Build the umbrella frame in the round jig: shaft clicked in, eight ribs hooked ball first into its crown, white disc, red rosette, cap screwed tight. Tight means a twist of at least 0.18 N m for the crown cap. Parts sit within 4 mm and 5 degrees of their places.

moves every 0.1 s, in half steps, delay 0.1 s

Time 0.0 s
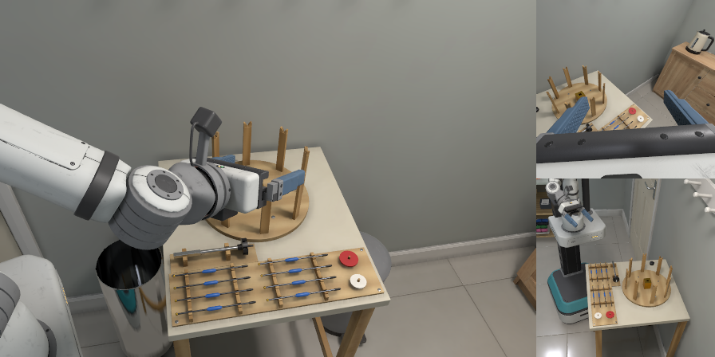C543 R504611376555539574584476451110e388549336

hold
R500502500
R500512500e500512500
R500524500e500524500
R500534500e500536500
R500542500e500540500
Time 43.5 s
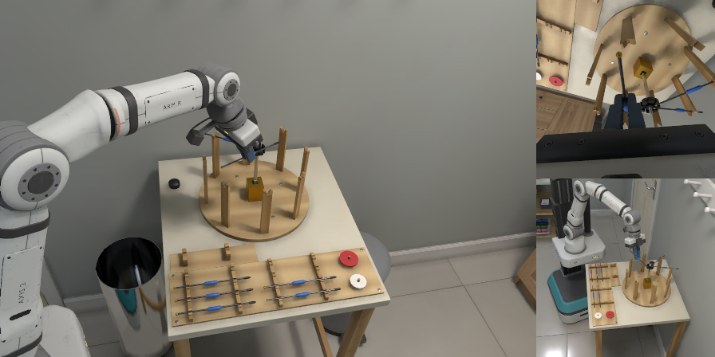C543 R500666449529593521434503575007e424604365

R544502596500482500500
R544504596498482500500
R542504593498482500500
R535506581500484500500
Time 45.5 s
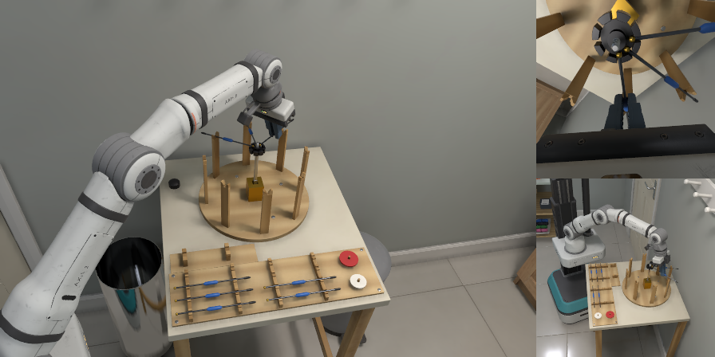C543 R515678483521595524416505554007e447632397

R500508500490500506500
R498508500492500506513
R498506500495500505500
hold
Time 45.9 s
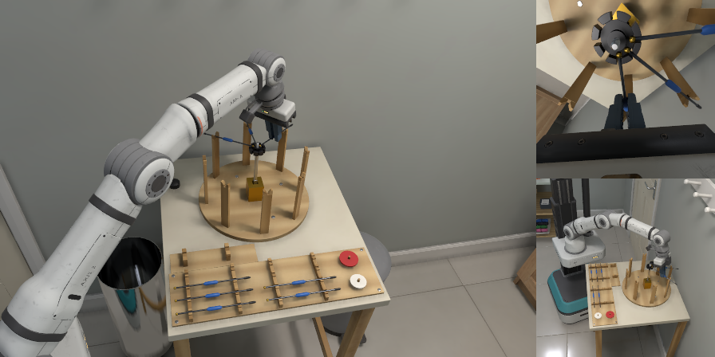C543 R515680483516597517416504554007e450639401

R500500500
hold
hold
hold
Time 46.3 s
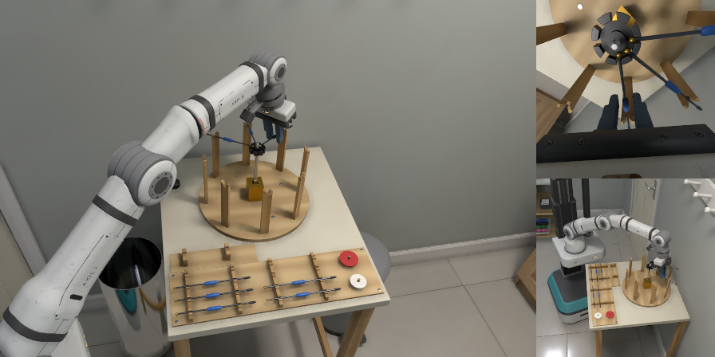C543 R515680483515598516416504554020e450640401

R497482497
R495466495
R496462493500504498500
R499468489500506498500
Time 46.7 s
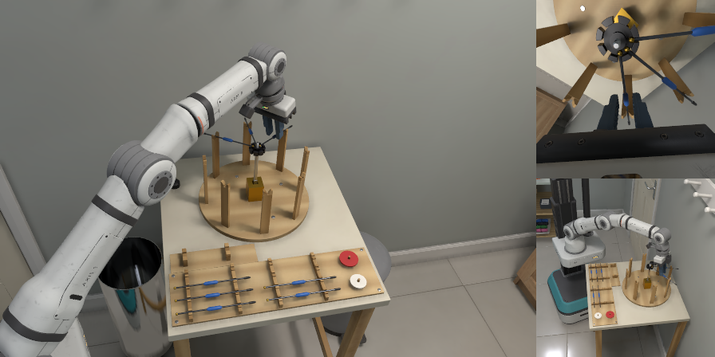C543 R514676482516597516416504554020e450640401

R503476472500508498500
R507486448501512496500
R510492422503516495500
R511494402503518495500
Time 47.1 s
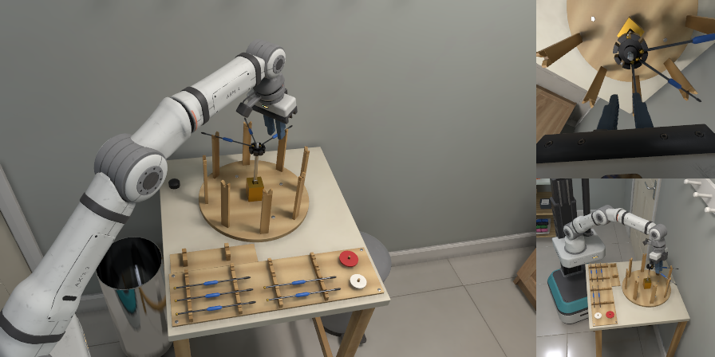C543 R515672474519597516421506561020e448632396

R512496389503520497500
R512498389501520496500
R512498389501518494500
R512500389503518495500
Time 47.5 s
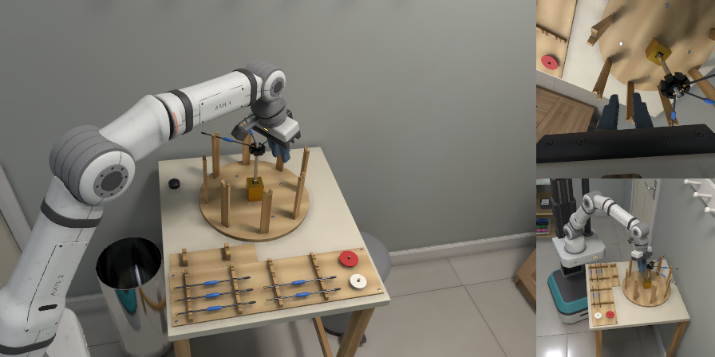C543 R518671451525596515431507572020e440615378

R512498388503520495500
R514498388503520495500
R514498390503518495500
R514500390503518495500
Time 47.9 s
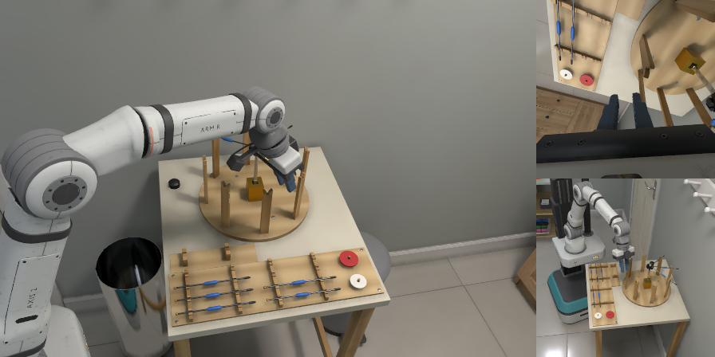C543 R521671427531594514442507581020e432605363

R513508392503520495500
R513520394505522495500
R511544408508524494500
R508570428508526492500
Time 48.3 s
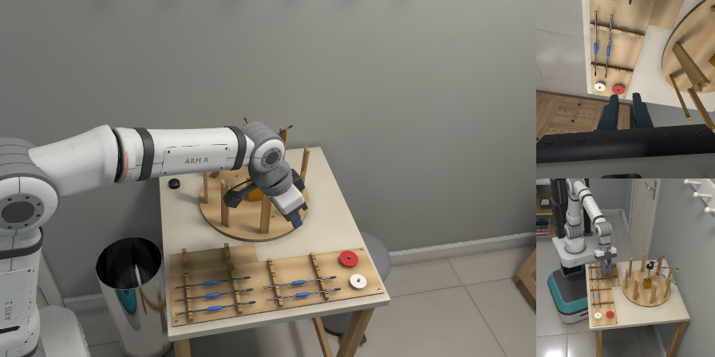C543 R524675404537592513455505589020e425601351

R505592456506524491500
R504602476506522493500
R502602490508520494500
R500590498508516494500
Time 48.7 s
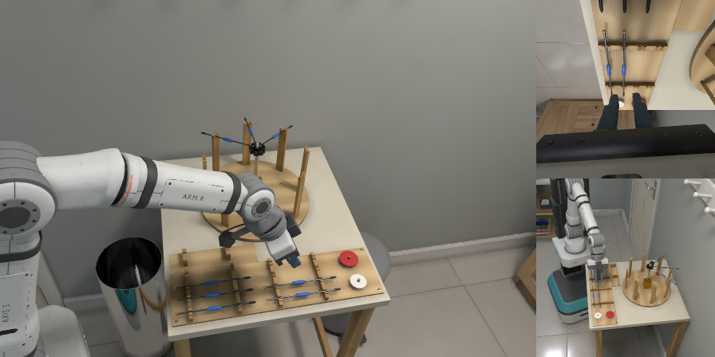C543 R525695395544589511472502596020e425600349

R500568500505512495500
R500544500502508499500
R500520500
hold
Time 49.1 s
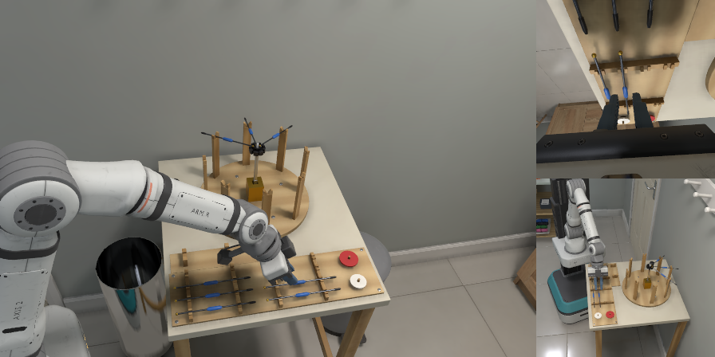C543 R525707395547588510480499598020e431603353

hold
hold
R504508501500500498500
R510518502
R516528502
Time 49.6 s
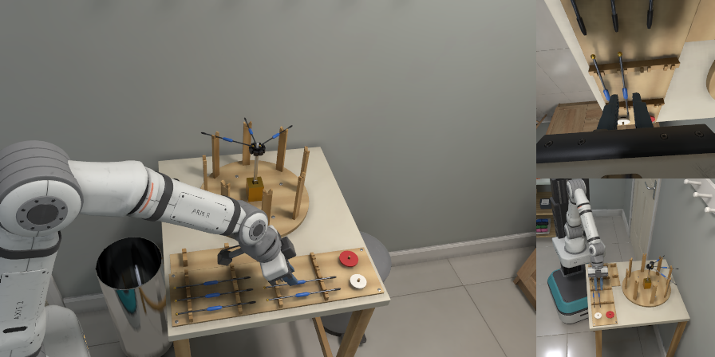C543 R525709395548587510480499598020e432603353

R518530503502500500500
R516528502
R512520501
R506510501
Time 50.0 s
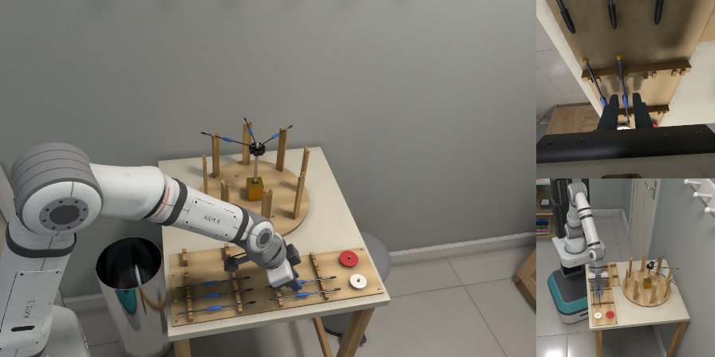C543 R529715396548587511480499598020e437606355

hold
hold
R498500500500500498480
hold
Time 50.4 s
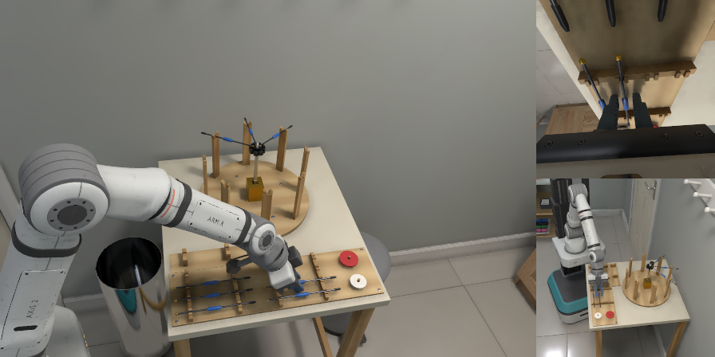C543 R530716396548587511480499598020e438606356

R500500500500500500500
hold
hold
hold
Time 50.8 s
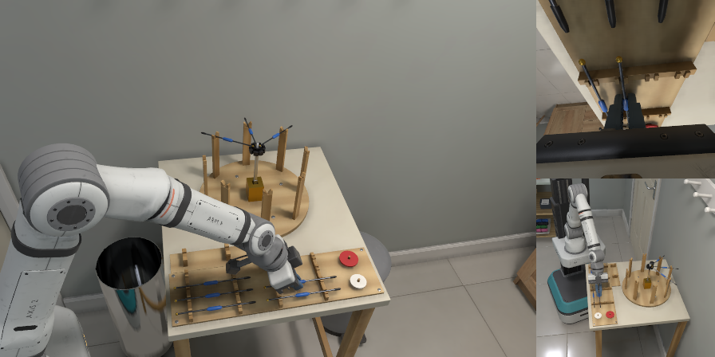C543 R530716396548587511480499598007e438606356

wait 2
R500484500
R500464500
R500436500502500500500
R500416502503500503500
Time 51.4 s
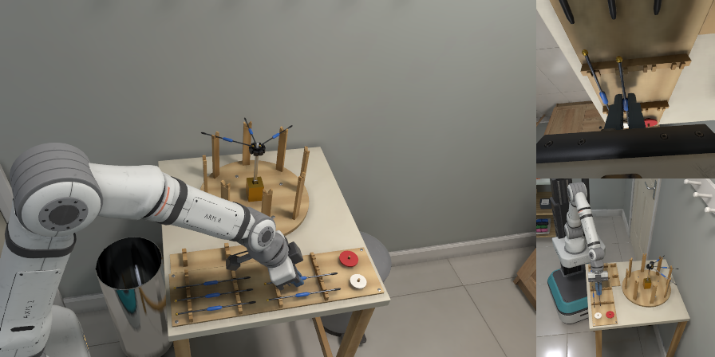C543 R530711396548587511480499598007e437605355

R500402506505500503500
R500396516507500504500
R498400532509500504500
R498406549509500506500
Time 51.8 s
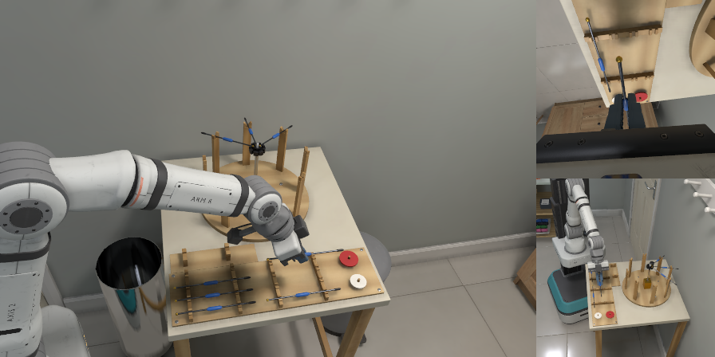C543 R529693397546587515480494598007e428601350

R497420567509500506500
R497436584509500504500
R496454598509500504500
R494468604509500504500
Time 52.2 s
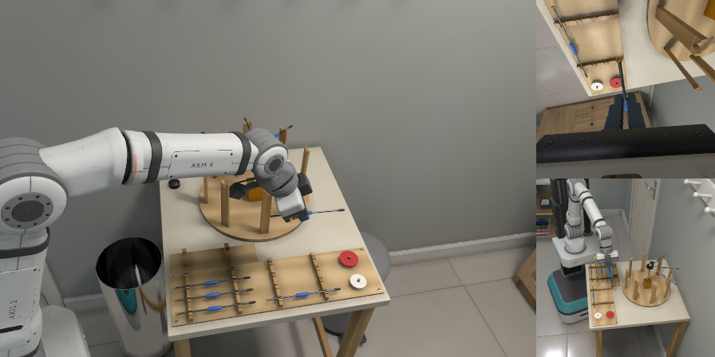C543 R529674414542588521480486597007e427601352

R493484608509500504500
R493492610509500504500
R495498610509500504500
R495500608509500504500
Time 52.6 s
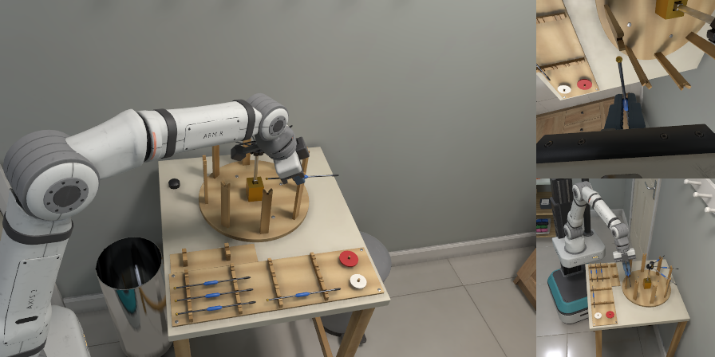C543 R527670437539588526481480596007e433606362

R493502608509500504500
R493502608509500504500
R494500596507502504500
R495502577507502504500
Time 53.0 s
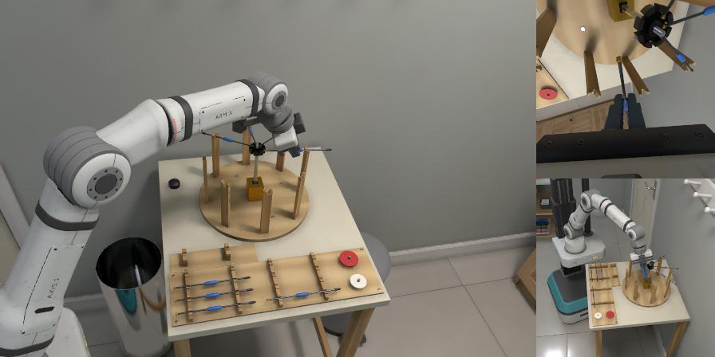C543 R526670461536588531483473595007e439613375

R496504548506500501500
R499508527504498501500
R499514510
R500520502502500500500
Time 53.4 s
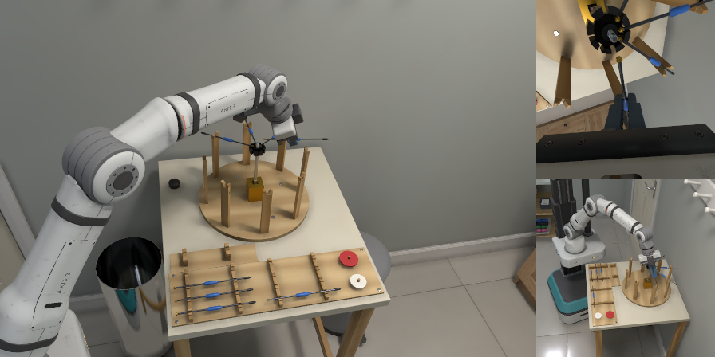C543 R525671470535587534483470594007e442618382

R498514500
hold
hold
R500500498
hold
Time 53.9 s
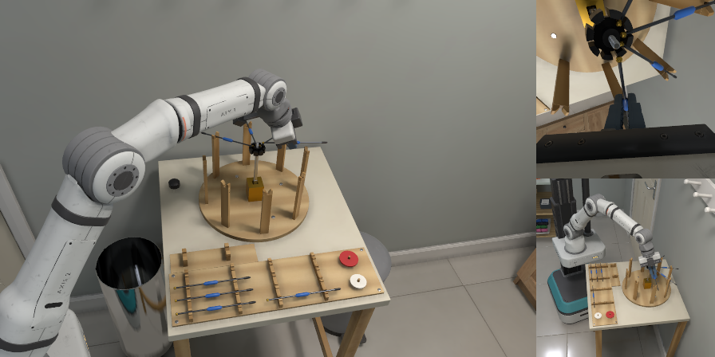C543 R525674470535587535483469594007e442618382

R498508500
R494516499500500502500
R494520499499500504500
R498518500499500506500
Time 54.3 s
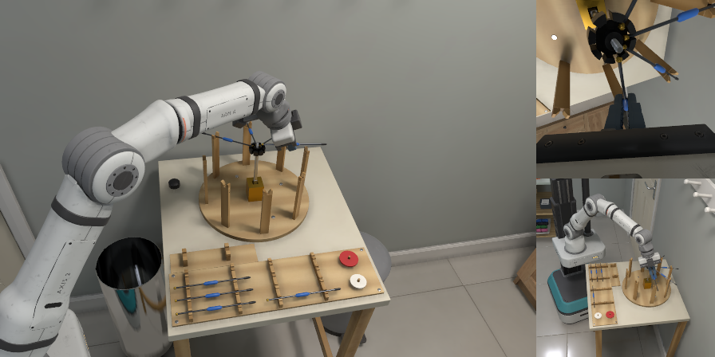C543 R525676470534587535484469594007e442618382

R498516500498500510500
R498510500499500512500
R498508500499500512500
R499508498498500510513
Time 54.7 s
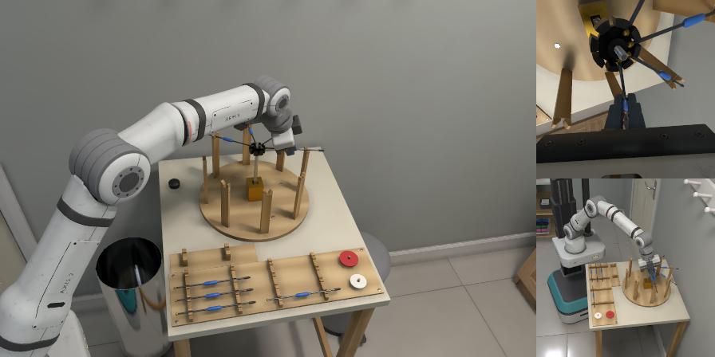C543 R524679470528590534486469594007e444620383

R498504500499500506500
hold
hold
R500500498
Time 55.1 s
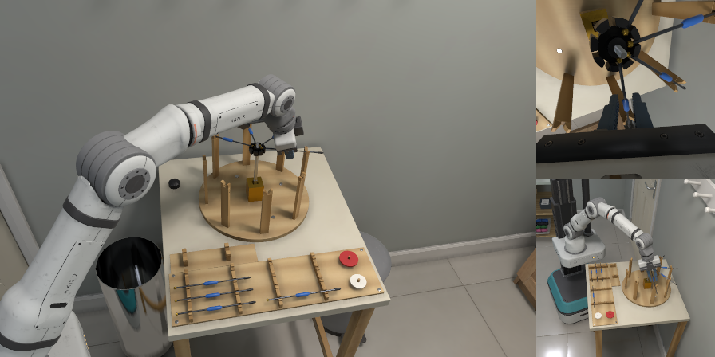C543 R524680470524591533487470594019e446622384

hold
hold
hold
R497484495
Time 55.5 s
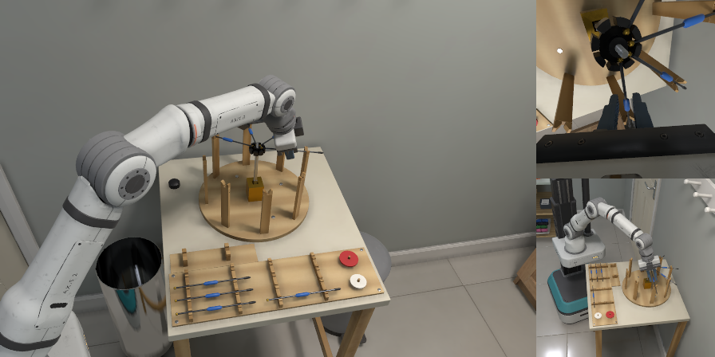C543 R524681470524591533487470594020e446622384

R494468490498500500500
R493460488497500497500
R493464488493500494500
R484474475493498496500
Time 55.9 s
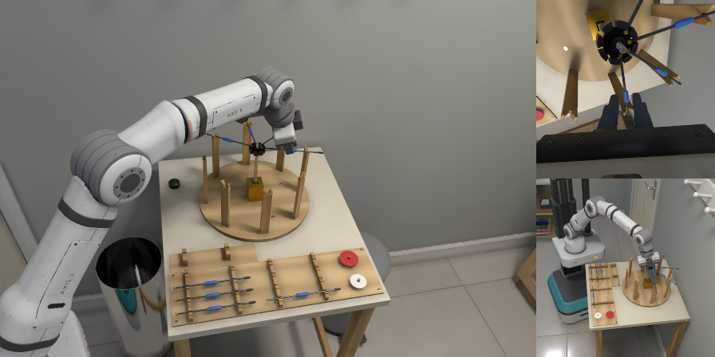C543 R523675468525592532487471595020e445620383

R472484456495498497500
R460490432495500497500
R447494416495500497500
R441496407493500496500
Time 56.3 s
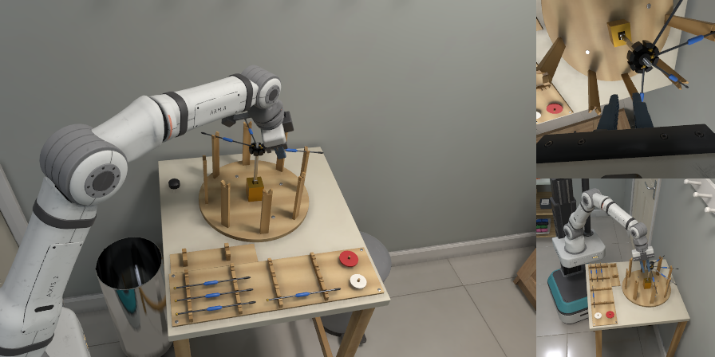C543 R516671457528592527485476596020e438613376

R442498405493498496500
R442500405495498497500
R440500404495500497500
R440498404493500496500
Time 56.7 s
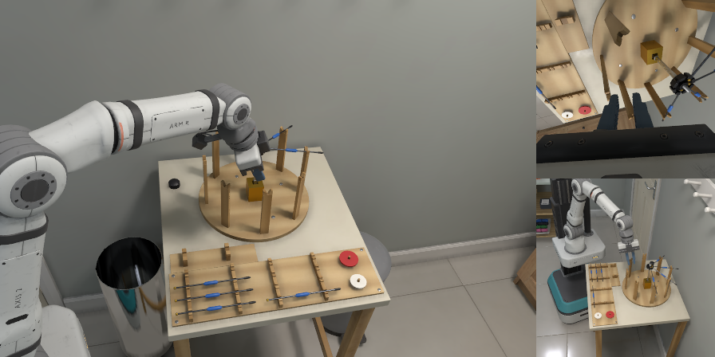C543 R505671439530592524483480597020e423602359

R441498407492500498500
R441498407494500499500
R439500406495498497500
R442508405493498496500
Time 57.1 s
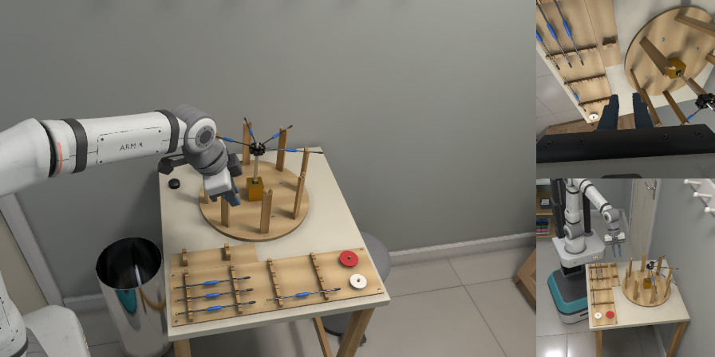C543 R490671416533592520483485597020e408597343

R445520410490500498500
R452544422490500498500
R462570437491498496500
R475592459491498496500
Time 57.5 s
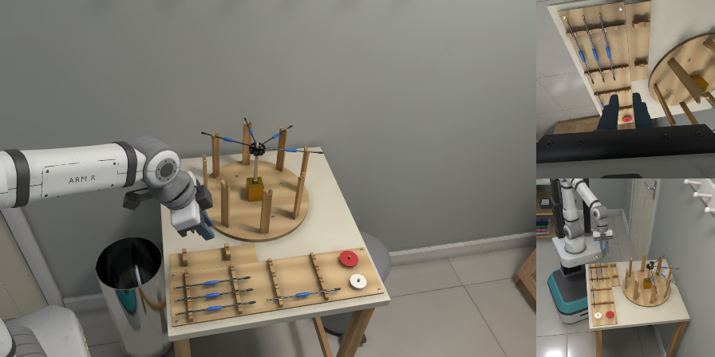C543 R479678397536592515481491598020e394597329

R487604478491500496500
R496604491493500496500
R499592498495498497500
R498568500495498497500
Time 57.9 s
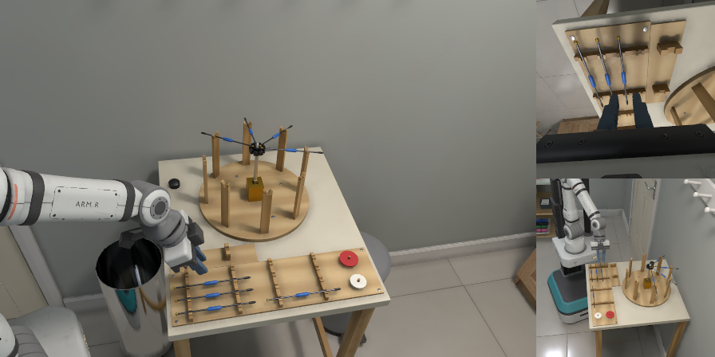C543 R476700393539592510480497598020e396596332

R500544500
R500520500
hold
hold
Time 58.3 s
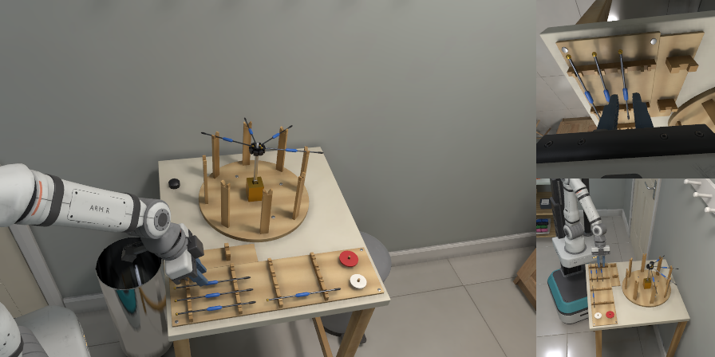C543 R476709393540591509480500598020e402596337

hold
R504508501
R508518500
R514528502
R516530504
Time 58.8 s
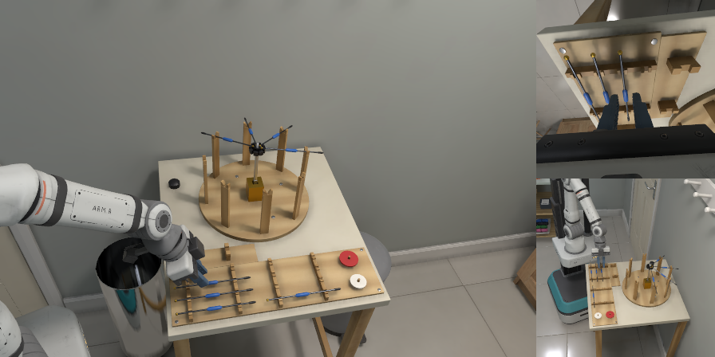C543 R477710393540591509480499598020e403596339

R512526503
R508518502
R504510501
hold
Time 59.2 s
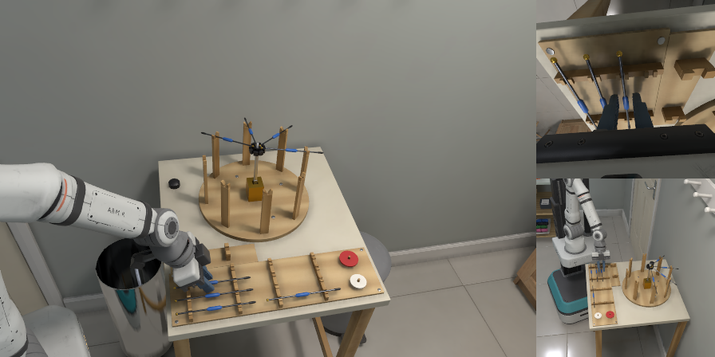C543 R480716393540591509480500598020e409597343

hold
R500498500500500500480
hold
hold
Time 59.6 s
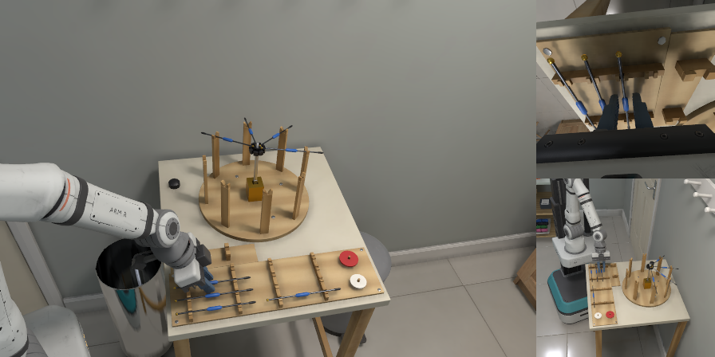C543 R480716394540591509480500598020e409597344

hold
hold
hold
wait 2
R500484500
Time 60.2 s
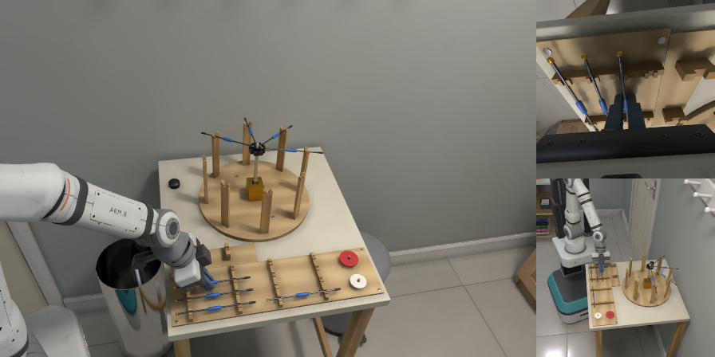C543 R480716394540591509480500598007e409597344

R500464500500502500500
R500438500502506500500
R502418500504510501500
R505404505507516504500
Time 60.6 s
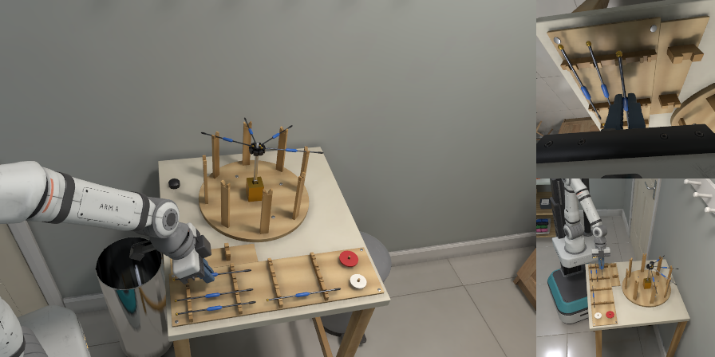C543 R480707394540591508483498599007e405596340

R509398513509520504500
R518400525512524503500
R527406538512526503500
R540420555514528503500
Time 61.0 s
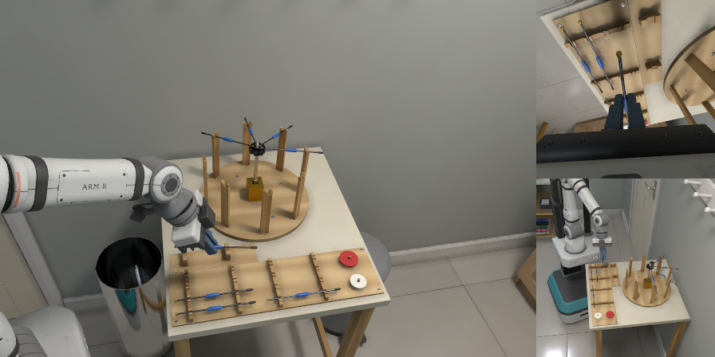C543 R483685397539592509499490600007e398596333

R549436568514528502500
R554454578514528502500
R559470583512526501500
R561484586513526499500
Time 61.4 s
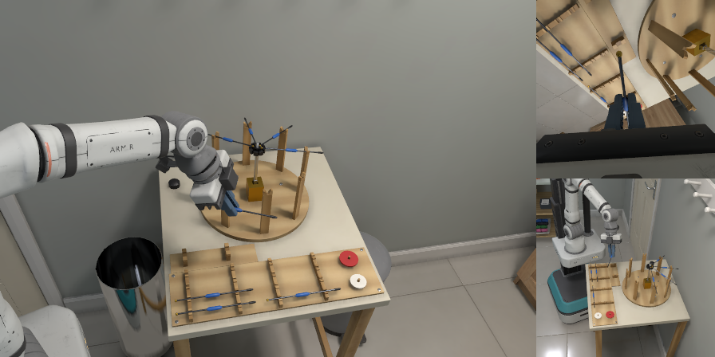C543 R493672412539592510520481596007e405597341

R562492588513524497500
R562496588513522497500
R562500588513522499500
R562502588513524497500
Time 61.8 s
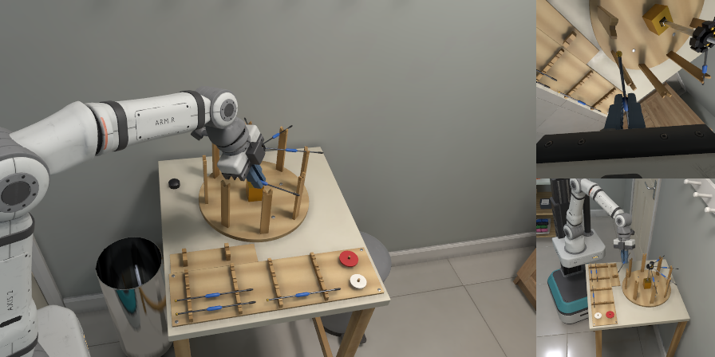C543 R505670429541591511535474590007e419600356

R561502586511524497500
R555502576509520496500
R546504563509516496500
R528504542507512496500
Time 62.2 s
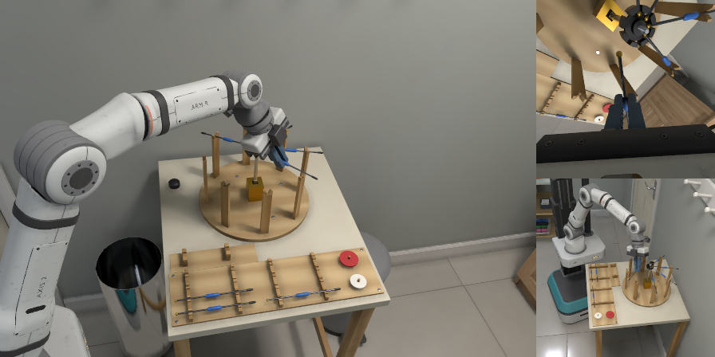C543 R518670447544589510549467580007e432609372

R515506522505508497500
R506514508
R502520500
R500516500
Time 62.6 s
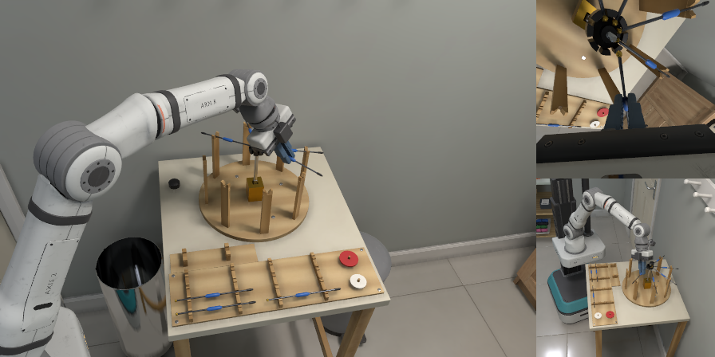C543 R523673453546588511554463576007e435612377

hold
hold
hold
R498508500
R496516499
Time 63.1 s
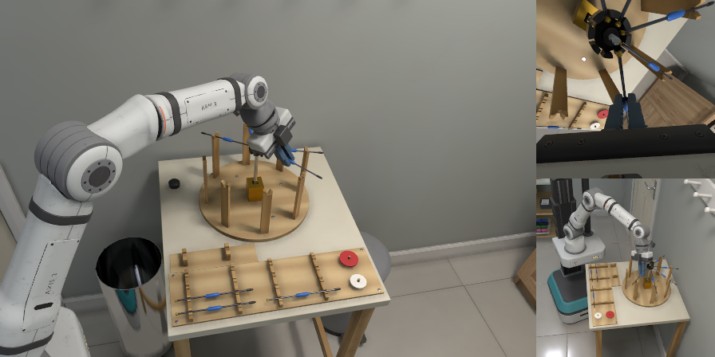C543 R522675453546588511554463576007e436613377

R498520501501500502500
R498518501503500505500
R500514500506500508500
R498510500508500510500
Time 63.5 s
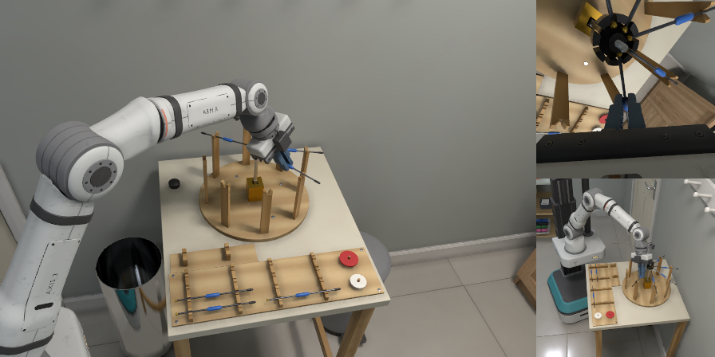C543 R522679454544589512555463575007e436613378

R498508501506500510500
R498508501506500510513
hold
hold
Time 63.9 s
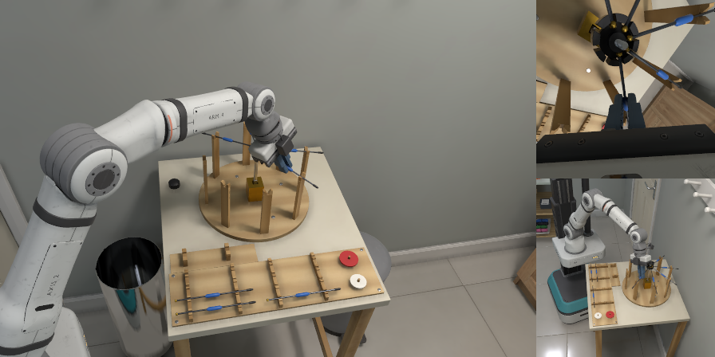C543 R522680454538591516557463573007e438613377

hold
hold
hold
hold
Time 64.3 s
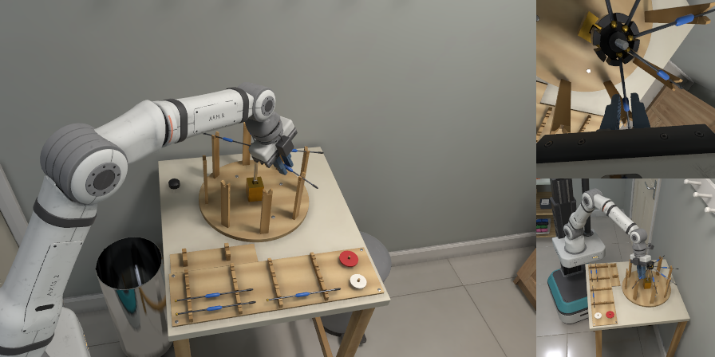C543 R522680454537591517557463573019e438613377

hold
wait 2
R495484497
R491470496
R489462493499496498500
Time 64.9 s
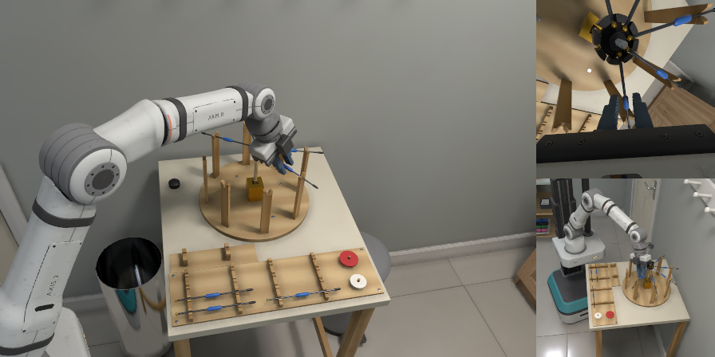C543 R521678453537591517557463573020e437613376

R494468490497492497500
R499476471495490497500
R505484448493486496500
R510490422489480495500
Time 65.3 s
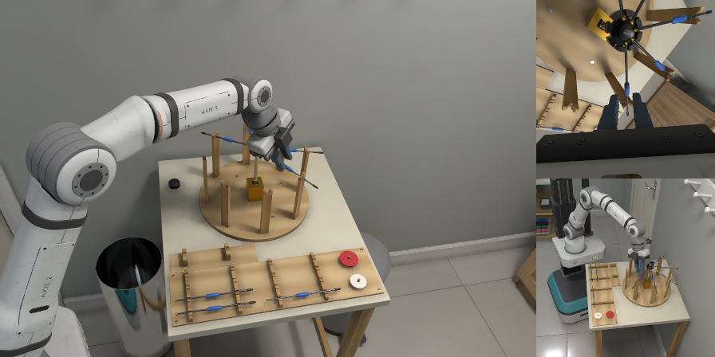C543 R520672449538591516552464578020e435610373

R511494402487476493500
R511496393487476493500
R511496391487476493500
R513500392485476492500
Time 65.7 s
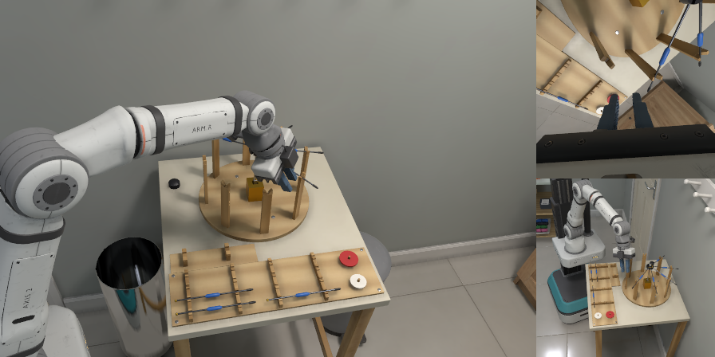C543 R522671428540590515535469588020e430604362

R513506392485476492500
R513518394485474492500
R512532398484472492500
R509552409482470491500
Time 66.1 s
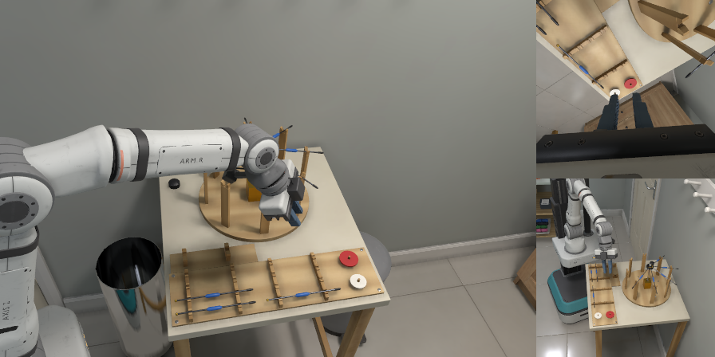C543 R525674405543589514515477596020e424600351

R507570423482470491500
R507586440482472491500
R505596458484474492500
R502596476487478495500
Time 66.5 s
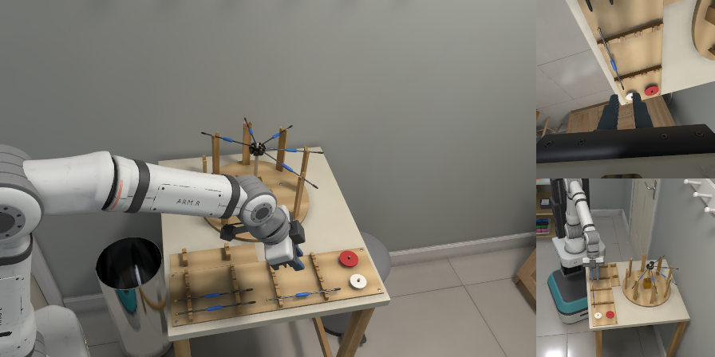C543 R527690389546588512493490599020e423600346

R501588488489482495500
R501566496491488496500
R498542500494494499500
R498520500498498500500
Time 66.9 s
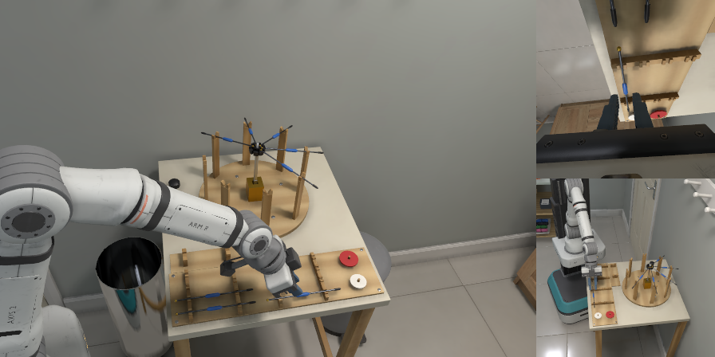C543 R527706387548587511481498598020e430602349

hold
hold
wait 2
R504508501
R510516501
